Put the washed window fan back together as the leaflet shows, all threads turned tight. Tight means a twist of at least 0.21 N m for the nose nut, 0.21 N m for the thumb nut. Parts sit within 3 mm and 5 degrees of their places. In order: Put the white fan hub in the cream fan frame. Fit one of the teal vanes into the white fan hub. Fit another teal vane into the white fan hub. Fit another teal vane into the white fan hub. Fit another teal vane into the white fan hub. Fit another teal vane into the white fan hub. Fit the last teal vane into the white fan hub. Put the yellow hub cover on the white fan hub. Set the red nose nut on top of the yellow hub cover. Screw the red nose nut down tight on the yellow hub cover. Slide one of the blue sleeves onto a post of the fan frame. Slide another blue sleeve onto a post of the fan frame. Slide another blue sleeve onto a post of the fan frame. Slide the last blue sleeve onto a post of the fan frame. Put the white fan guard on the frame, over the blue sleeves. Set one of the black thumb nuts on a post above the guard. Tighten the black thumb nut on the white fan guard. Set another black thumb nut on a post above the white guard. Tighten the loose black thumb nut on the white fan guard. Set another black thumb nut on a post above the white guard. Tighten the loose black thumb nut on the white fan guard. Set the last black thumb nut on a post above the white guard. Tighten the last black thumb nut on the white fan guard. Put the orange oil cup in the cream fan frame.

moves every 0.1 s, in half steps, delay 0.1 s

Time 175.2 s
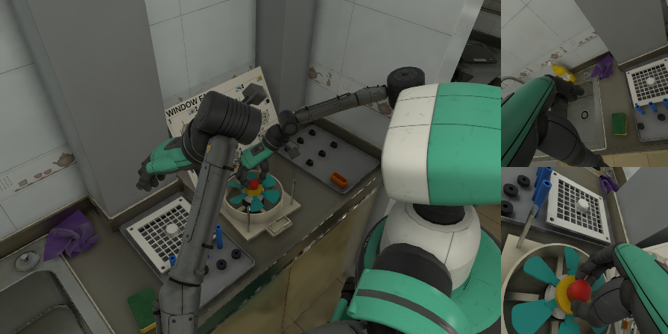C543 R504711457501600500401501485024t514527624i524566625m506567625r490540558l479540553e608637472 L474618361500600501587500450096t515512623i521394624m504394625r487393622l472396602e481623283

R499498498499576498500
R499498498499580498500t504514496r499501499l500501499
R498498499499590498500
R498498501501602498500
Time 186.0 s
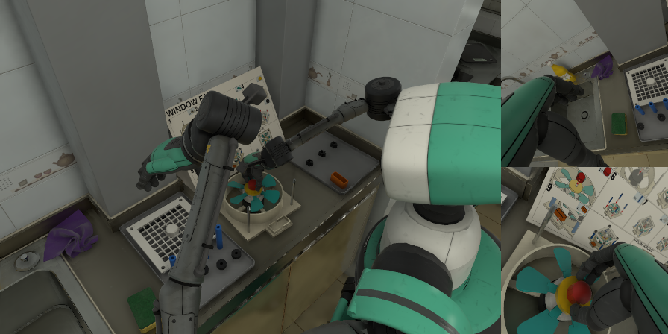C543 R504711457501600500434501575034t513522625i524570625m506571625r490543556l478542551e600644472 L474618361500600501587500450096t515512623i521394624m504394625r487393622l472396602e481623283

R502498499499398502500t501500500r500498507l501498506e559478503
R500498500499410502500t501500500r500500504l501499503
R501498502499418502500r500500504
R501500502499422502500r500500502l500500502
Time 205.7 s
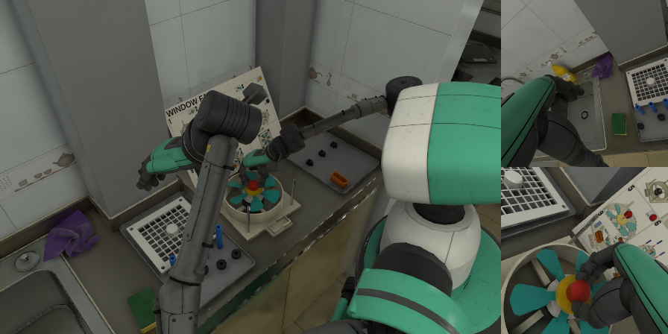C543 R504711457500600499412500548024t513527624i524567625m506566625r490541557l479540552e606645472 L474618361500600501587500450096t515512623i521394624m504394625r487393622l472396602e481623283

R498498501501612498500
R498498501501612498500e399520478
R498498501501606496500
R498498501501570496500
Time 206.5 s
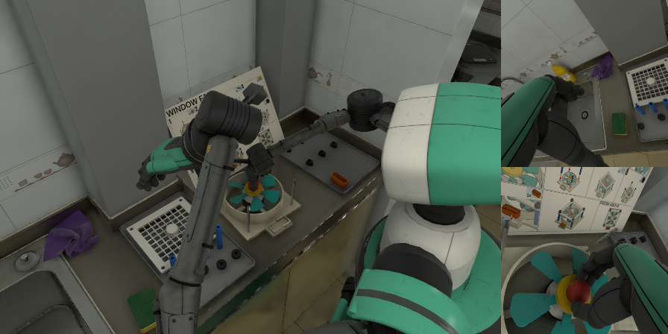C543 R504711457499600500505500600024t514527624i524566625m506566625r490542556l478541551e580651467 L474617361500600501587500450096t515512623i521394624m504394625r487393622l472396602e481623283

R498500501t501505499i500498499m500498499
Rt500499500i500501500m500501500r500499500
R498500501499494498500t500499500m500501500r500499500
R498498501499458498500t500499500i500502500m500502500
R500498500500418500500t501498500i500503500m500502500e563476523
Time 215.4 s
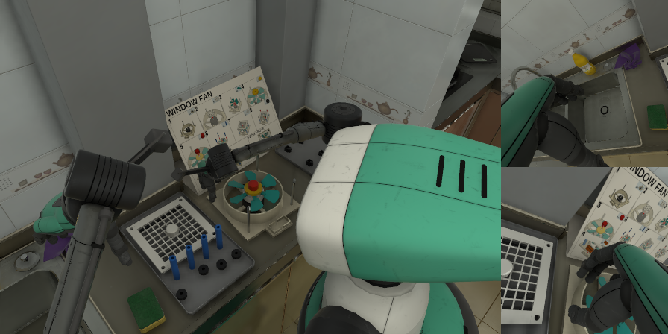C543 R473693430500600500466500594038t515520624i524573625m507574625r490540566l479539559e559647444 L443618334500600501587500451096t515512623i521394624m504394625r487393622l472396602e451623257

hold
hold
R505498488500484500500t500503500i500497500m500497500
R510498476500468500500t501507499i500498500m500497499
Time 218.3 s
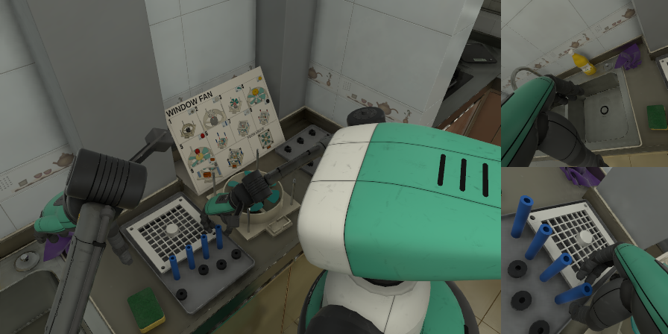C543 R479714414500600500407500537031t515523624i524570625m506570625r490540566l478539560e577651445 L443618334500600501587500451096t515512623i521394624m504394625r487393622l472396602e451623257

hold
Rt500502500i500499500m500498500
Rt500505500i500497500m500496500
Rm500496500
Rt500504500i500496500m500496500
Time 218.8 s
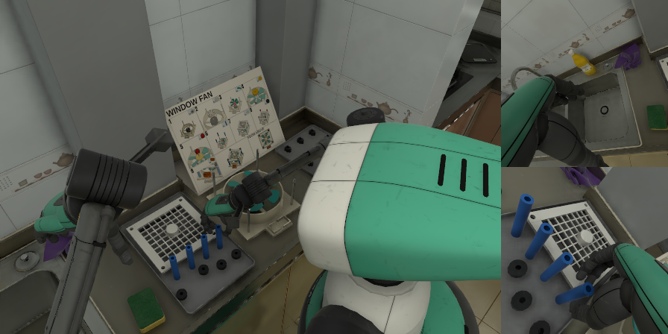C543 R479715414500600500407500537026t515526624i524568625m506567625r490540566l478539560e577651445 L443618334500600501587500451096t515512623i521394624m504394625r487393622l472396602e451623257

Rt500503500i500497500m500496500
Rt500503500i500496500m500496500
Rt500503500i500496500m500496500
Rt500503500m500496500
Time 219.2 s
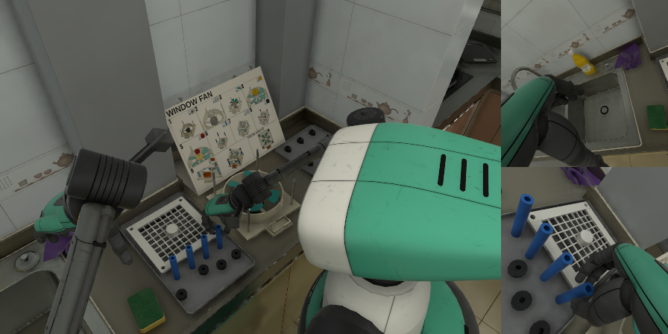C543 R479714414500600500407500537016t515531624i524563625m506562625r490540566l478539560e577651445 L443618334500600501587500451096t515512623i521394624m504394625r487393622l472396602e451623257

Rt500503500i500496500m500495500
Rt500504500i500496500m500495500
Rt499499500i500496500m500501500
Ri500496500
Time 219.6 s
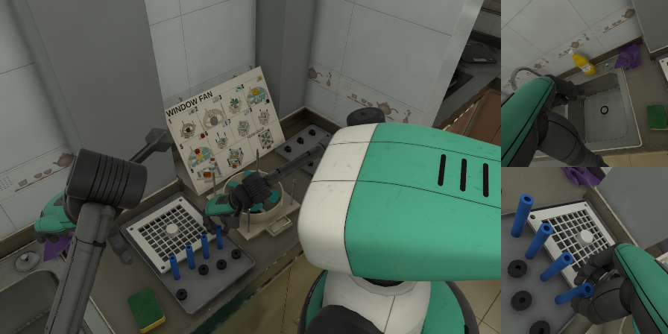C543 R479714414500600500407500537012t516532625i524559625m506559626r490540566l478539560e577651445 L443618334500600501587500451096t515512623i521394624m504394625r487393622l472396602e451623257

Rt500502499i500501500m500498499
Rt501508499i499500500m500495499r500500499l501500499
Rt501507499r500500497l501500497
Ri500498499m500497499
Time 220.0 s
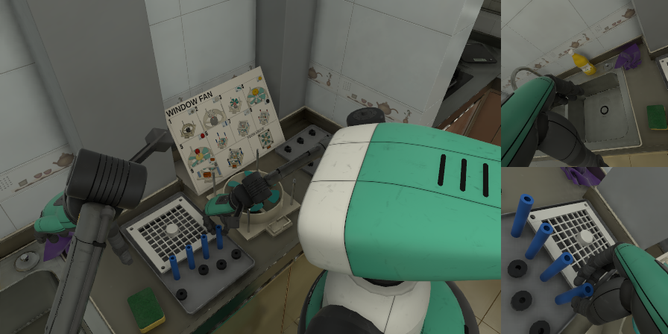C543 R479714414500600500407500537011t516533625i523559626m507559626r490540565l479539559e577651445 L443618334500600501587500451096t515512623i521394624m504394625r487393622l472396602e451623257

Rt500504499r500500497l500500497
Ri500498499m500496498r500500497
Rt500505498l500501498
R500496500r500501498
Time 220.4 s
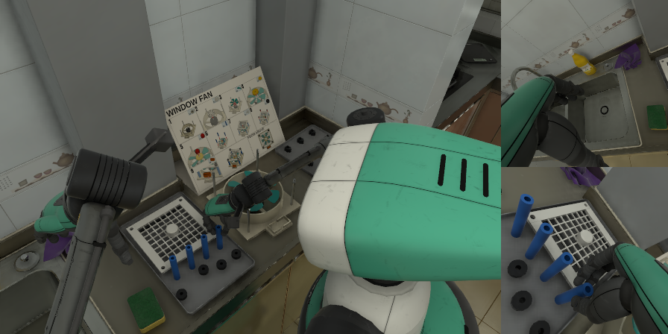C543 R479714414500600500407500537011t516532625i524559625m507559626r490540562l479539556e577651445 L443618334500600501587500451096t515512623i521394624m504394625r487393622l472396602e451623257

R500478500l500501499
R500460500t500506499r500501499
R500450500
R504448505
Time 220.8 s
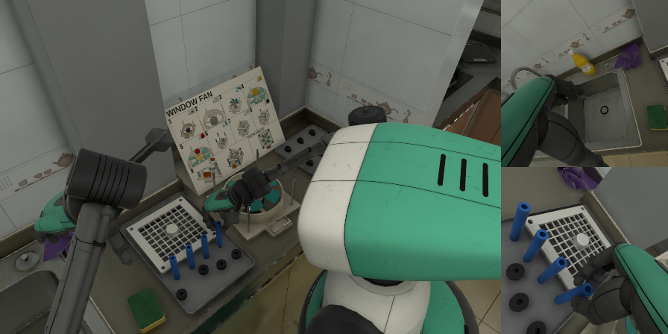C543 R479709414500600500407500537011t516532624i524559625m507559625r490541560l478541554e577650445 L443618334500600501587500451096t515512623i521394624m504394625r487393622l472396602e451623257

R513444538
R526440572r500501499l501500499
R533440590
R535442594
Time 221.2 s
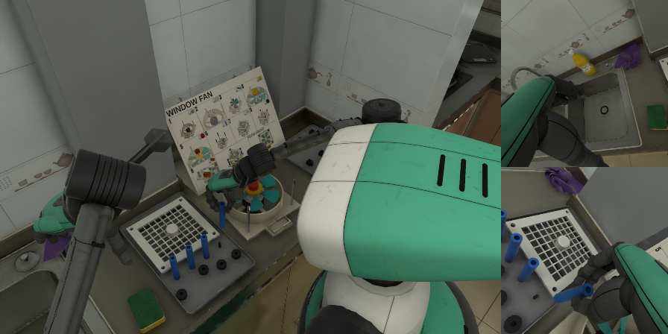C543 R483697424500600500407500538011t516533625i524559625m507559625r490542560l479541554e584645445 L443618334500600501587500451096t515512623i521394624m504394625r487393622l472396602e451623257

R535446594
R533450597502500499500m499496498r500500499
R534456598t500507498m499495498
R536460600i499498500l500500499
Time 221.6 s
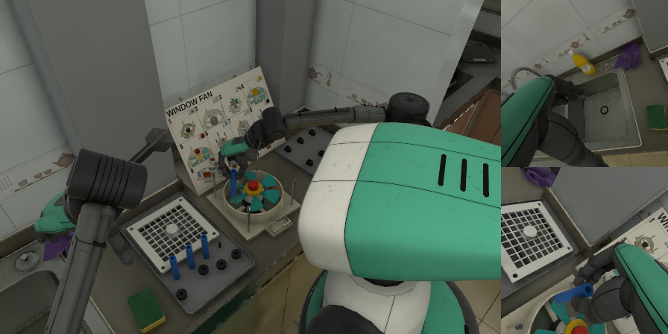C543 R492685446500600500407500537011t516533625i524559625m506559625r490542559l479541553e599638442 L443618334500600501587500451096t515512623i521394624m504394625r487393622l472396602e451623257

R539466603r499500499
R538470606t500507498
R538476606i500497499r500501499
R538482606
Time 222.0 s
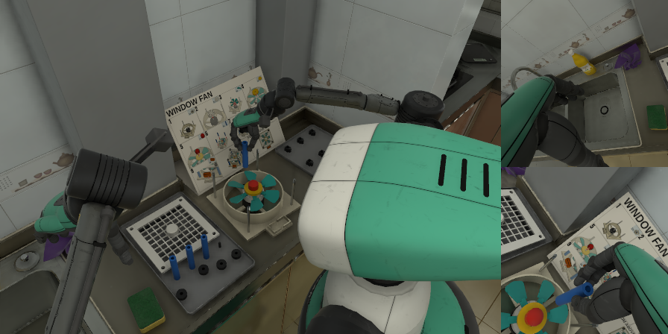C543 R499679466500600500407500537010t516533624i523559626m506559625r490542558l478541553e604636440 L444618334500600501587500451096t515512623i521394624m504394625r487393622l472396602e451623257

R538490606502502499500
R536498598
R523514562
R509524522
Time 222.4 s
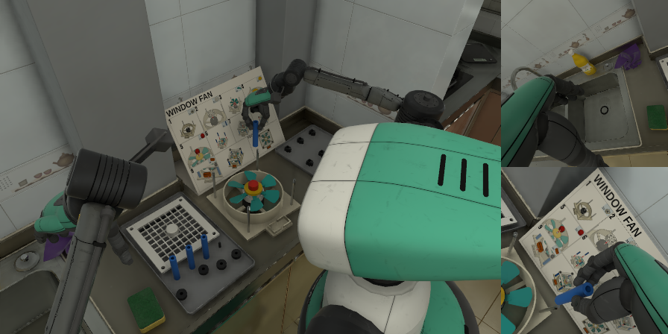C543 R507677487500600500408500538010t516533624i524558625m506559625r490543558l479541553e604636440 L443618334500600501587500451096t515512623i521394624m504394625r487393622l472396602e451623257

R500520500
hold
hold
R500498500
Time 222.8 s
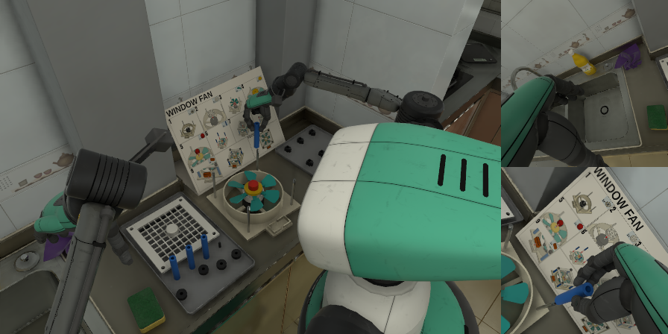C543 R507681488501600500408500538010t516533624i524558625m506559625r490543558l479541553e604636440 L443618334500600501587500451096t515512623i521394624m504394625r487393622l472396602e451623257

hold
hold
hold
R499498498
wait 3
R504504501498500501500
R508508500
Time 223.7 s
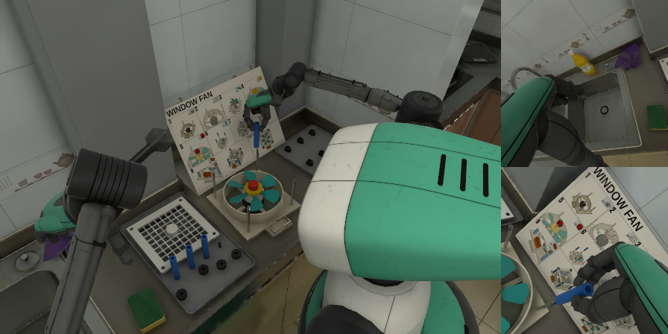C543 R507681488500600500407500538010t516533624i524558625m506559625r490543558l479541553e604636440 L443618334500600501587500451096t515512623i521394624m504394625r487393622l472396602e451623257

R508512500498500501500
R504512499
R500512500
R500512500
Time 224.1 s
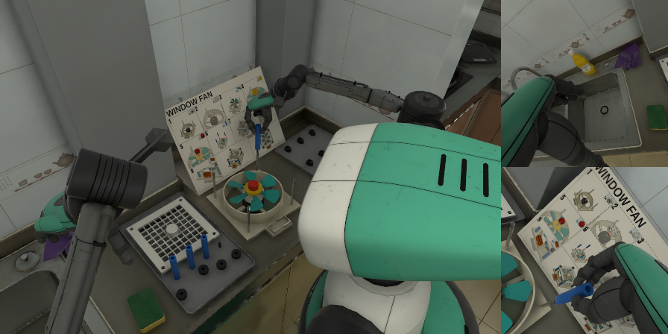C543 R509683487500600499407500538010t516533624i524558625m506559625r490543558l479541553e605636440 L443618334500600501587500451096t515512623i521394624m504394625r487393622l472396602e451623257

hold
hold
hold
R500532500
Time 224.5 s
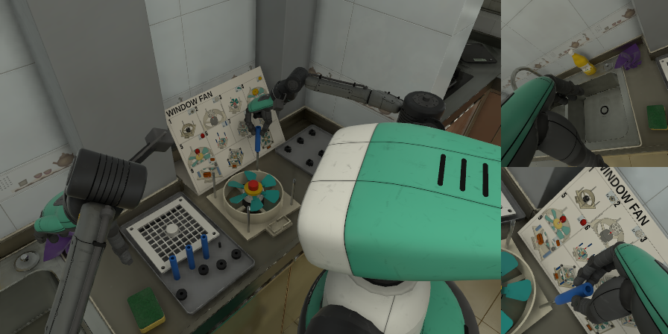C543 R508684488500600499407500538010t516533624i524558625m506559625r490543558l479541553e605636440 L443618334500600501587500451096t515512623i521394624m504394625r487393622l472396602e451623257

R500566500
R500582500
R500580500t499506498
R499580498
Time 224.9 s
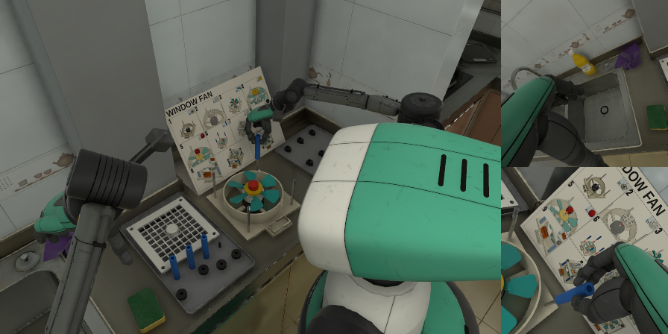C543 R509698488500600499407501538010t516533624i524558625m506559625r490543558l479541553e604638440 L443618334500600501587500451096t515512623i521394624m504394625r487393622l472396602e451623257

R499576498
R502554499
R502530499t499505499m500496499
R500510500t500502500i500499500m500499500
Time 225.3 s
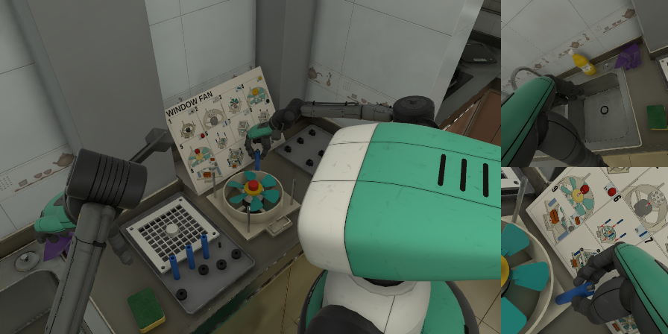C543 R509711488500600499407501538010t515533624i524558625m506559625r490543558l479541553e602640441 L443618334500600501587500451096t515512623i521394624m504394625r487393622l472396602e451623257

Rt500499500i500501500m500501500
Rt500499500i500502500m500501500
Rt500498500i500503500m500502500
Rt500498500i500503500m500503500
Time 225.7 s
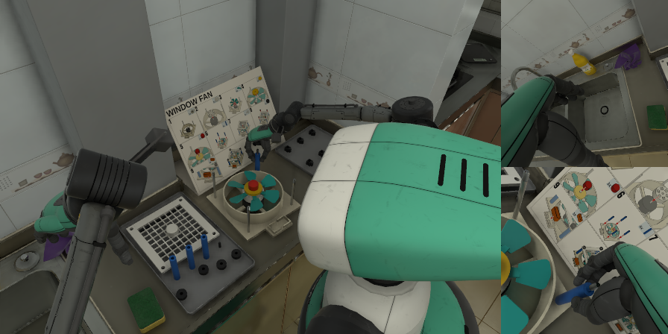C543 R509712488500600499407501538013t515531625i524559625m506560626r490543558l479541553e602640441 L443618334500600501587500451096t515512623i521394624m504394625r487393622l472396602e451623257

Rt500495500i500507500m500507500r500499501l500500501
Rt500494500i500508500m500508500r500500502l500499504
Rr500497504l500499503
Rr500497504l500500503
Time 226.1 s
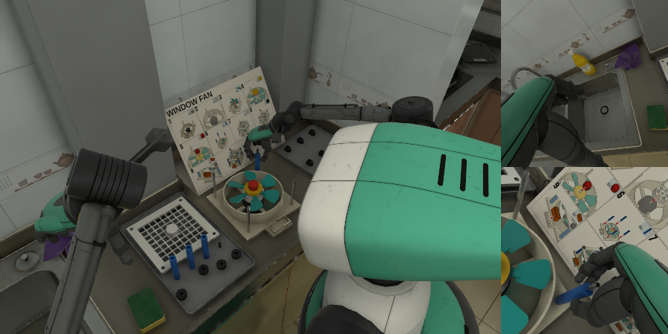C543 R509712488500600499407501538026t515526625i524567625m506568626r490542559l478540555e602640441 L443618334500600501587500451096t515512623i521394624m504394625r487393622l472396602e451623257

Rr500498504l500500503
Rl500500502
Rr500500502l500500502
Rr500500502
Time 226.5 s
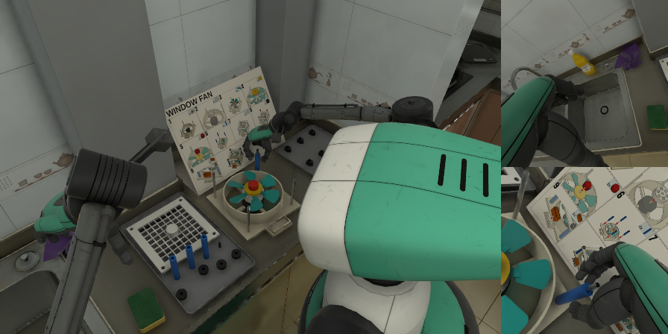C543 R509712488500600499407501538029t515524625i524569625m506569626r490539564l478540558e602640441 L443618334500600501587500451096t515512623i521394624m504394625r487393622l472396602e451623257

hold
Rr500501501l501499501
hold
R500496500
R500482500
R500464500
R500456500
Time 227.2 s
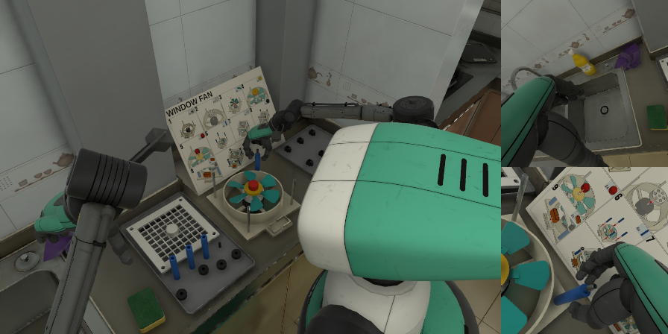C543 R509709488500600499407501538029t515524625i524569625m506569626r490540566l479539560e602639440 L443618334500600501587500451096t515512623i521394624m504394625r487393622l472396602e451623257

R499456498
R500456500
R499458498t500499500i500501500m500501500
R493464483
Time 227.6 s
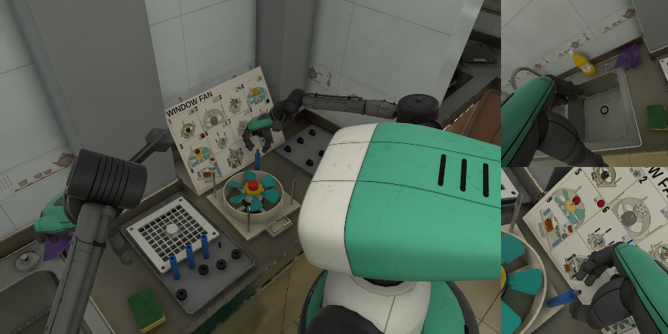C543 R508699487500600499407500538030t515524625i524569625m506570626r490540566l479539560e604638440 L443618334500600501587500451096t515512623i521394624m504394625r487393622l472396602e451623257

R483472463
R470478436
R462480415
R461484413
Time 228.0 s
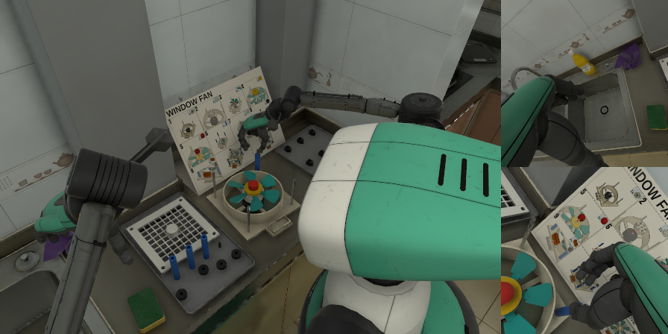C543 R503694475500600499408500538031t515524625i524570625m506570626r490540566l479539560e604637440 L443618334500600501587500451096t515512623i521394624m504394625r487393622l472396602e451623257

R467488424
R469490432
R470492434
R469494430500498500500
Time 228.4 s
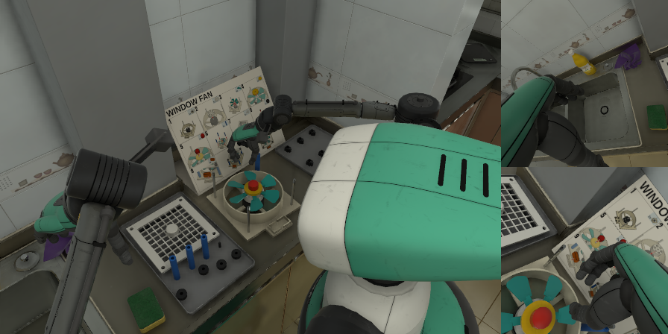C543 R496692460500600500408500538031t515524625i524570625m506570626r490540566l479539560e602638441 L443618334500600501587500451096t515512623i521394624m504394625r487393622l472396602e451623257

R468494428
R467496426
R467498426
R467502426e462510512
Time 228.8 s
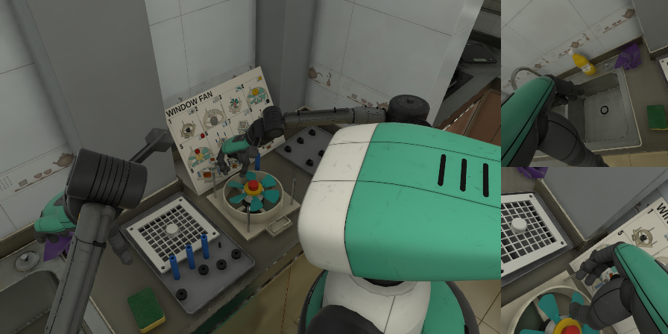C543 R488691445500600500407500538031t515523625i524570625m506570626r490540566l479539560e596641443 L443618334500600501587500451096t515512623i521394624m504394625r487393622l472396602e451623257

R468504428
R468506428
R468510428
R468512428
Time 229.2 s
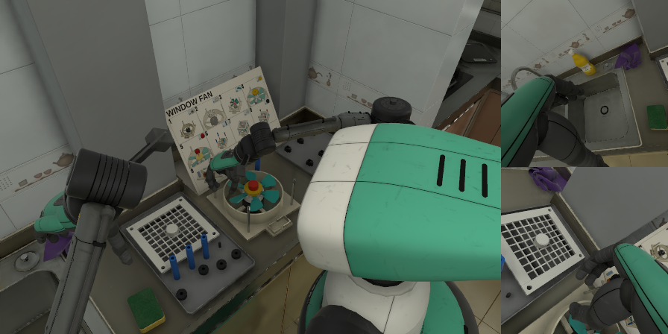C543 R481693430500600500407500538031t515523625i524570625m506570626r490540566l479539560e586644445 L443618334500600501587500451096t515512623i521394624m504394625r487393622l472396602e451623257

R468514428
R468516428
R469516430
R469520430e436520494
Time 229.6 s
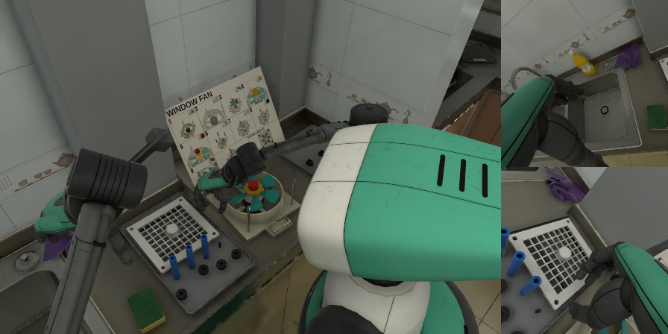C543 R474696414500600500407500538031t515523625i524570625m506570626r490540566l479539560e573650445 L443618334500600501587500451096t515512623i521394624m504394625r487393622l472396602e451623257

R470522436
R482524460
R495524485
R501516498
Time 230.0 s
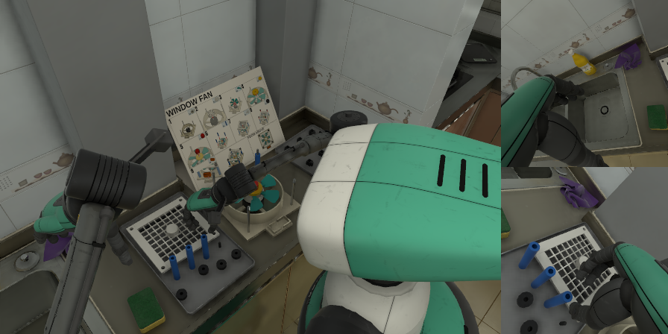C543 R470701405500600500407500538031t515523625i524570625m506570626r490540566l479539560e565653444 L443618334500600501587500451096t515512623i521394624m504394625r487393622l472396602e451623257

hold
hold
hold
R498520501
R501540502
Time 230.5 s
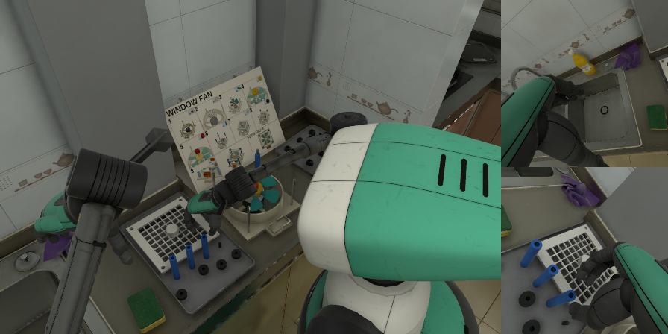C543 R470702405500600500407500537031t515523625i524570625m506570626r490540566l479539560e565654443 L443618334500600501587500451096t515512623i521394624m504394625r487393622l472396602e451623257

R501548502
R500544500
R499534498
R499522498
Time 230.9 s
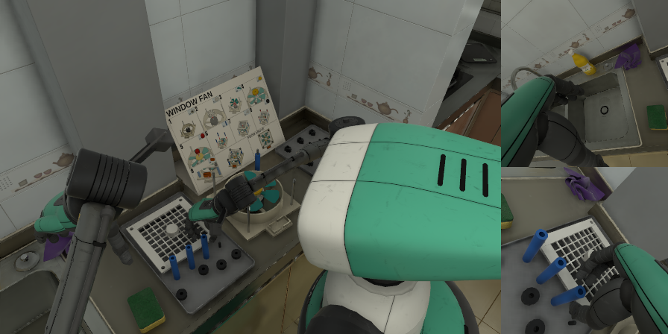C543 R470711406500600500407500537031t515523625i524570625m506570626r490540566l479539560e565657443 L443618334500600501587500451096t515512623i521394624m504394625r487393622l472396602e451623257

R500510500
hold
hold
Rt500504500i500497500m500496499
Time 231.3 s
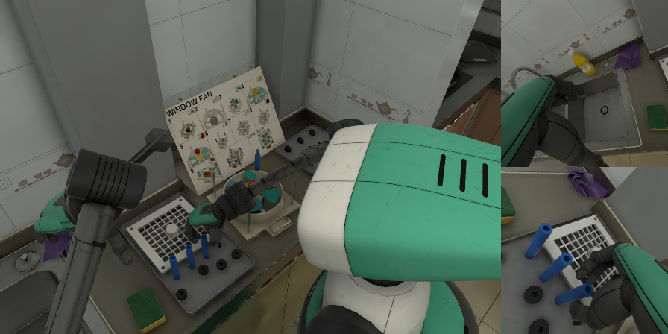C543 R470715406500600500407500537031t515523625i524570625m506570626r490540566l479539560e565658442 L443618334500600501587500451096t515512623i521394624m504394625r487393622l472396602e451623257

Rt500506500i500495500m500494499
hold
Rt500505500i500495500m500495500
Rt500505500i500495500m500496500
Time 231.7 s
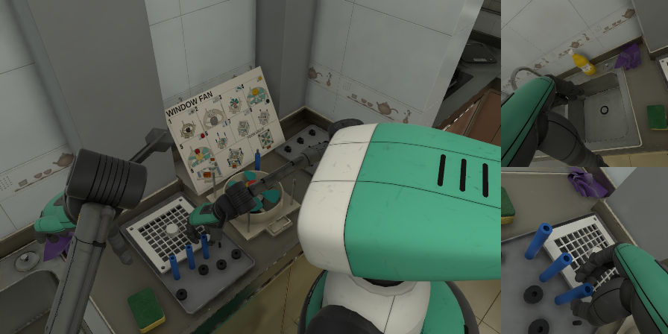C543 R470714406500600500407500537021t515529625i524565625m506565625r490540566l479539560e565658442 L443618334500600501587500451096t515512623i521394624m504394625r487393622l472396602e451623257

Ri500495500m500496500
Rt500505500i500495500m500496500
Rt500505500i500495500m500496500
Rt500501500i499498500m501500500
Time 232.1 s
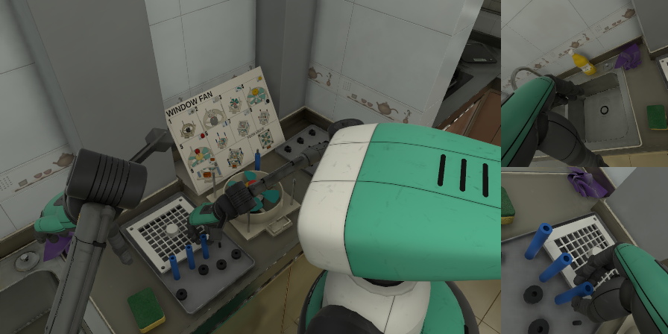C543 R470714406500600500407500537012t515533625i524560626m506560625r490540566l479539560e565658442 L443618334500600501587500451096t515512623i521394624m504394625r487393622l472396602e451623257

Rt501506498i499498499m500499499l500500499
Rt501509497i499497499m500497499r500500497l500500497
Rm500497498
Ri499495499m500495499r500500497l501500497
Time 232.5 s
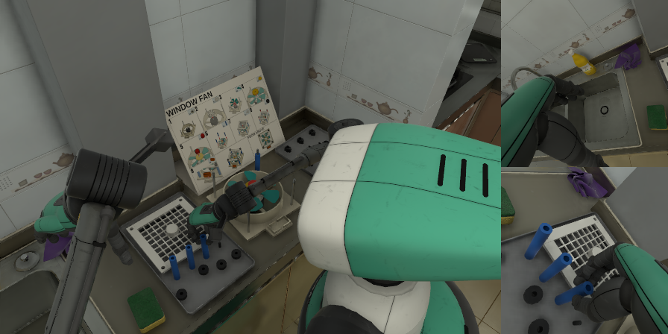C543 R470714406500600500407500537010t515535624i524560626m506561625r490540563l479539557e565658442 L443618334500600501587500451096t515512623i521394624m504394625r487393622l472396602e451623257

Ri499495498m500495498r500500497l501501498
Rl501501498
R500496500r500500497l500500498
R500478500
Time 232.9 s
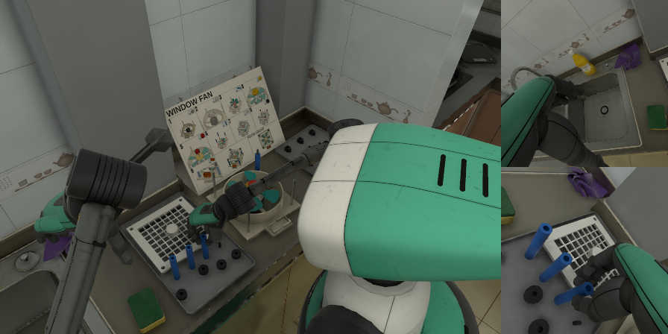C543 R470714406500600500407500537010t515534625i524559625m506560625r491540560l479540555e565658442 L443618334500600501587500451096t515512623i521394624m504394625r487393622l472396602e451623257

R500460500r499501498l500501498
R502450499
R501448504e500474506
R501444531r500501499
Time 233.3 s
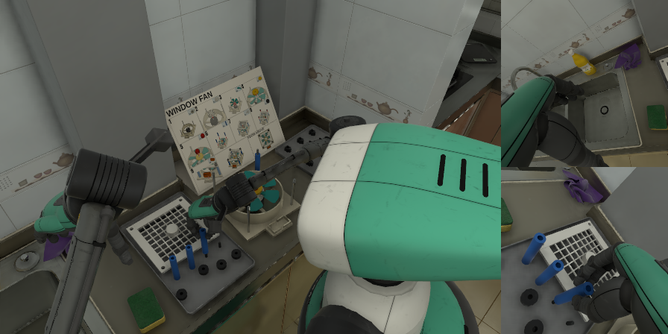C543 R470705406500600500407500537010t515534625i524559625m506560625r490541559l479541553e565654443 L443618334500600501587500451096t515512623i521394624m504394625r487393622l472396602e451623257

R503438560
R506438575
R505440578
R503444580
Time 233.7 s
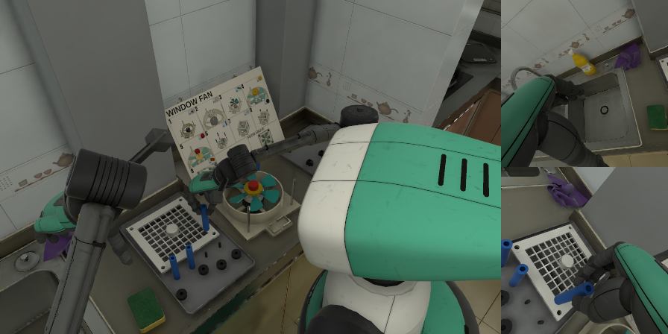C543 R471692420500600500407500538010t515534625i524559625m506560625r490541558l479541553e572648445 L443618334500600501587500451096t515512623i521394624m504394625r487393622l472396602e451623257

R504446584
R506454588502500499500
R506458590
R504466591
